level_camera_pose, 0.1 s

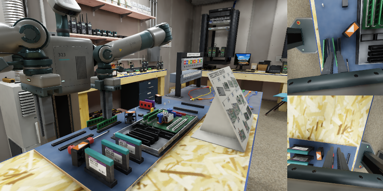R -270 217 438, 0 100 0, -81 0 59, 13. L -158 264 696, 0 100 0, 85 0 -52, 13. Camera 325, 0 24 97, 100 0 0
R433554359500600500419500559013 L460566424500600500585500448013

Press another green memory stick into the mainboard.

L461571424500600500585500448013
